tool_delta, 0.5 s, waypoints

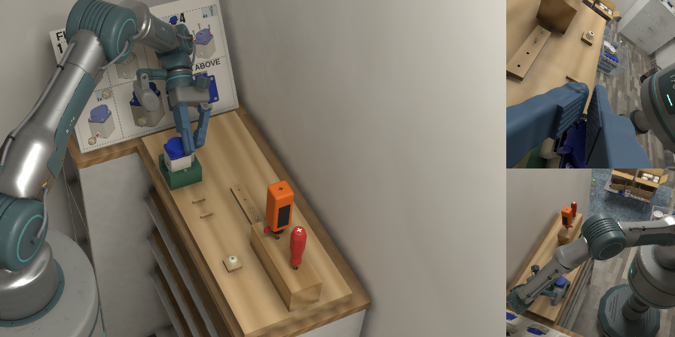R -79 1358 1298, 21 52 -83, -85 -32 -41, 5. Base. Camera 1503, 3 74 67, 100 -4 0

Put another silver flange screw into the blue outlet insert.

R497499502500500500495
